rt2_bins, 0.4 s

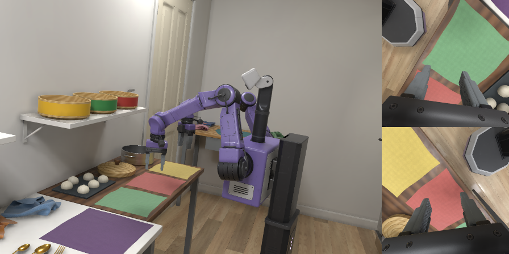R 480 -126 1010, 0 0 -100, -94 35 0, 57. L 449 213 969, 0 1 -100, 83 55 1, 57. Base. Camera -362 1550 1457, 43 -88 -18, -88 -45 11

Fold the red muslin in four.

0 125 123 87 127 128 179 108 125 73 103 129 129 86 108 128 128 128
